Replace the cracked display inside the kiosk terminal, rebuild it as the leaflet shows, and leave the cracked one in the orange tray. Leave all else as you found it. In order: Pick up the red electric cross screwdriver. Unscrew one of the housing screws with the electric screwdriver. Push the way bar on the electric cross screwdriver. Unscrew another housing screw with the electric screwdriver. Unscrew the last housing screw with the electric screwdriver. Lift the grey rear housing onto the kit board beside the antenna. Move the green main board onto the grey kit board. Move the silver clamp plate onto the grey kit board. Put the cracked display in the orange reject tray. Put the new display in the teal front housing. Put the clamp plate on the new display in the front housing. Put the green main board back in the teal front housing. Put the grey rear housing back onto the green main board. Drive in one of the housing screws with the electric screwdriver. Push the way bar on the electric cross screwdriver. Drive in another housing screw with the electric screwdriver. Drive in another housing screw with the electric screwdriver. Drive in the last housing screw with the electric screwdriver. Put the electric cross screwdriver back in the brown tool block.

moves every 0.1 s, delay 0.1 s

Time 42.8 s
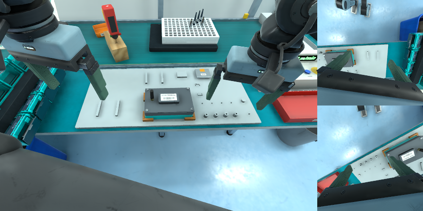C556 R546572300500600500403500525110e611532262 L455558297500600499403500524110e384488274 E515555

hold
R500497500e499504501 L500497500
R500489500e497504502 L500490500e500490498
R500481500e496499502 L500482500e500482496
R500476500501500500500e495494501 L500476500501500500500e500478495
R501475500e495491501 L500474500e500477495
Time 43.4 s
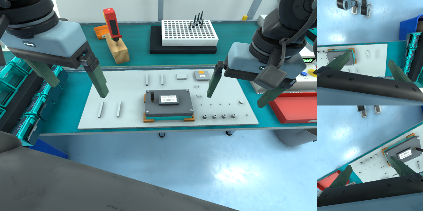C556 R546570301500600500403500525110e610537264 L456557298500600500403500524110e385488273 E515555

R501477500e495489500 L500477500e501478496
R500482500e495489500 L500481500e502479498
R500489500499500500500e496492499 L500488500499500500500e502481501
R500497500e498499499 L500497500
Re499503500
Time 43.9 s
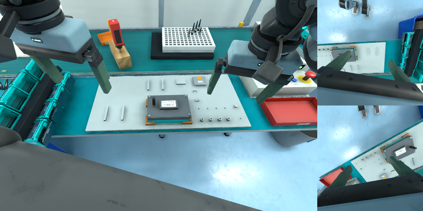C556 R547571305500600500403500525110e608543267 L456558301500600500403500524110e386488275 E515555

hold
hold
hold
E496500
E479499
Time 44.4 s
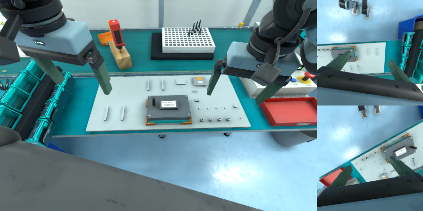C556 R547572305500600500403500525110e608545267 L456559301500600500403500524110e386488276 E514555

E456498
R500500500 E442498
E449498
hold
hold
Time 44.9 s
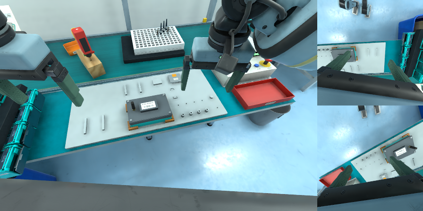C555 R531572313500600500400500505110e598545288 L443559291500600500400500504110e379488252 E503554

hold
hold
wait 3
B504500501
B515499506
B530498512
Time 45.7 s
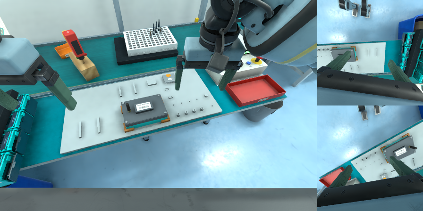C555 R527572314500600500400500500110e596545293 L440559288500600500400500499110e379488246 E500554

B543497516
B552497519
B556497521
B554497521
B546498518
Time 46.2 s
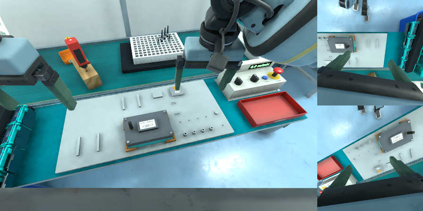C555 R527572314500600500400500500110e595545297 L440559288500600500400500499110e378488248 E500554

B534498513
B519499507
hold
hold
L500499498
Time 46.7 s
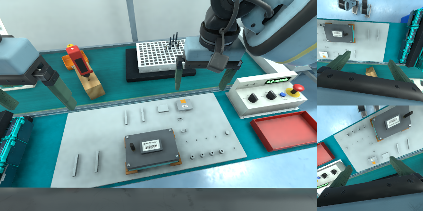C555 R527572314500600499400500500110e595545292 L440559288500600499400500499110e378488245 E500554

hold
hold
hold
hold
R493494498506494503474e506489498 L496498513500497500500
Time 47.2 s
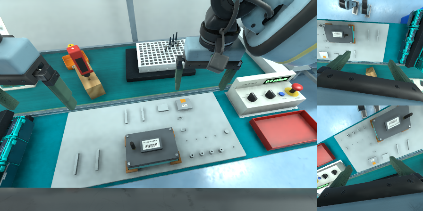C555 R527572314500600500400500500110e596545293 L440559288500600500400500499110e379488246 E500554

R486489496513488506500e509476496 L492497529500494500500
R480484494518484508500e510477495 L489495540500491500500
R476481493521481510500e510487495 L487494546500490500500
R474479492522479511500 L486494549501489500500e509506522
R474478492523478512500 L486494550501489500500e508511525
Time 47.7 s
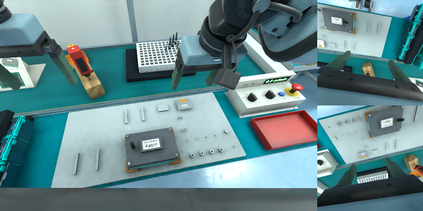C555 R518566312486596523403492476084e600537291 L436557305500600499401500487110e382488252 E500554

R473477491523479512500 L485494551501489500500e509513527
R473477490523479511500 L486494551501489500500e511515529
R474477490523479511500 L486494550501489500500e512518530
R475478490521480511500 L486496550500489500465e516518530
R479482491517483509500 L486500550500489501500e520520532
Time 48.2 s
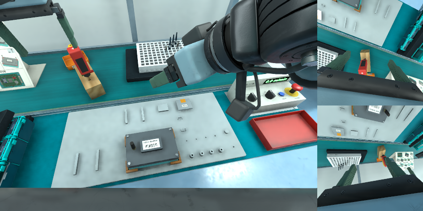C555 R505555307455576547422492439084e603538289 L428553330500600500405500468110e388496267 E500554

R485486493513488506500 L487505548501490501500e521522531
R492492496507493503500 L490510536501492500500e517519524
L494511523501495500500e510519518
R500500500500500501500 L496510518501497500500e504526515
L497510516501497500500e502533516
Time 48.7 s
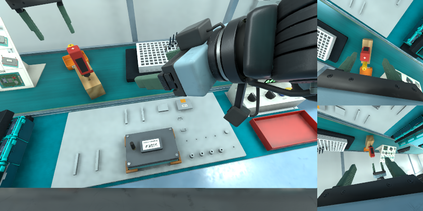C555 R497547303435558550439500421084e604541289 L421556354500600499413500451075e397507282 E500554

L496510512500497500500e501535514
L496506506500498500500e500522508
hold
hold
hold
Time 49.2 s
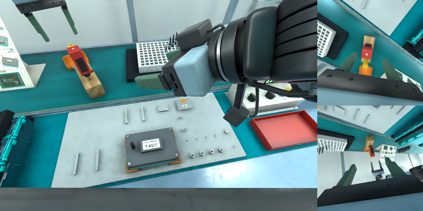C555 R497547303435557550439500421084e604541288 L419559359500600500415500448075e398520287 E500554

hold
B508500500
B520500500
R500501503500500500500 B526500500
B520500500
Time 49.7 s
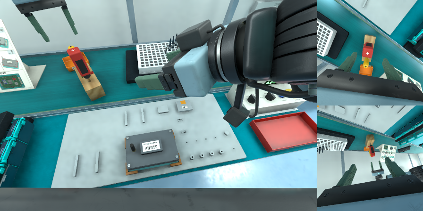C555 R497547304435557551439500421084e604541290 L419559359500600501415500448075e398520289 E500554

hold
hold
hold
hold
hold
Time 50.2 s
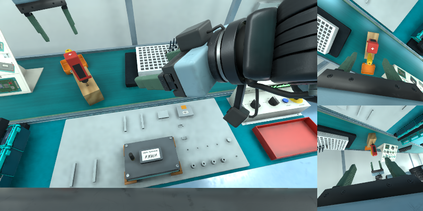C555 R497547303435557550439500421084e604541289 L419559359500600501415500448075e398520288 E500554

hold
hold
L501512495500498500500
L501527493500496500500
L500535492500496500500
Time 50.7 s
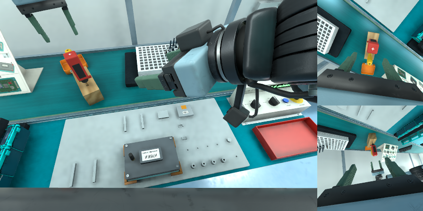C555 R497547303435557550439500421084e604541289 L420560359500600500415500448075e396520287 E500554

L500536493500497500500
L500537496e491519499
L500537499
L500534500
L500528500
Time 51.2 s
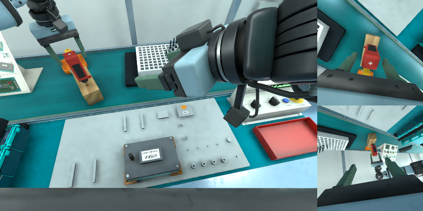C555 R497547303435557550439500421084e604541288 L420581355500600500418500443075e390529285 E500554

L500517500
hold
hold
L500500500500500500460
L500500500500500500460
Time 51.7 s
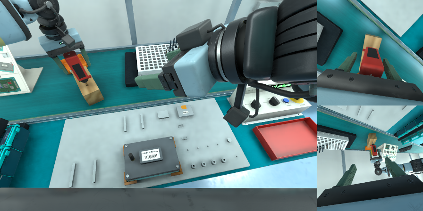C555 R497547303435557550439500421084e604541288 L420589355500600500418500443075e390532285 E500554

L500500500500500500460
L500500500500500500460
L501499500500500500490
L502499501500500499490
L501499501500500499490
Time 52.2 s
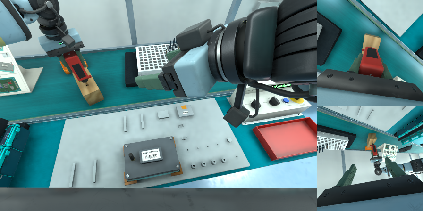C555 R497547303435557550439500421084e604541288 L420589355499600500418499443042e390532285 E500554

hold
L502499500501500499500
hold
hold
hold
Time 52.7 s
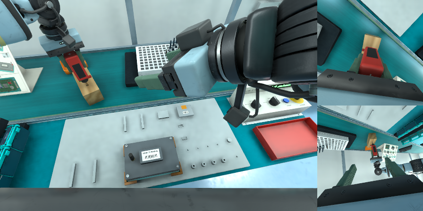C555 R497547303435557550439500421084e604541288 L420589355499600500418499443042e390532285 E500554

hold
L501488501
L501477501
L502469500e501489500
L501467500e501490499
L500467500
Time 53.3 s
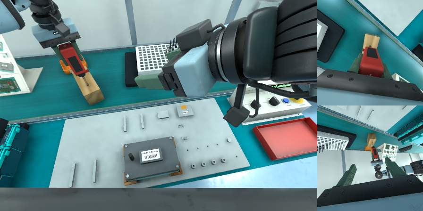C555 R497547303435557550439500421084e604541288 L420581355499600500418499443042e391529285 E500554

L500466500
L500461499
L499456497
L497458485500499500500e494485491
L495465470500498500500
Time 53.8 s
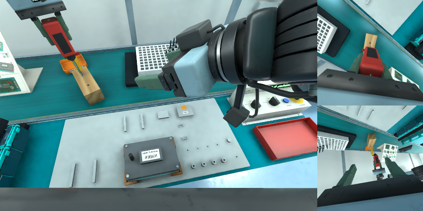C555 R497547303435557550439500421084e604541288 L420559354500600500418500443042e393519284 E500554

L491477458500497500500
L490488451500497500500e465490466
L489494448499497500500e466492463
L490494447499497500500e469494462
L490495447499496500500e472497462
